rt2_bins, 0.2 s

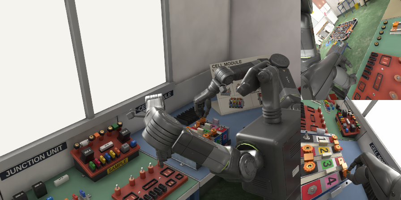R 445 -82 991, 0 0 -100, 74 67 0, 0, tips 13 35 124, 17 56 124, 6 44 68, -10 40 60, -21 40 54. L 328 331 1005, 0 0 -100, 83 -56 0, 20, tips 15 -22 124, 15 -71 126, 7 -43 74, -10 -40 66, -22 -39 59. Base. Camera -412 1020 1724, 68 -61 -41, -69 -72 -8

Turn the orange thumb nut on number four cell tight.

0 128 128 128 127 128 55 255 128 131 127 128 124 126 128 128 127 128 128 127 128 129 127 128 128 128 128 128 128 201 128 128 128 128 128 128 128 128 128 128 128 128 128 128 128 128 128 128
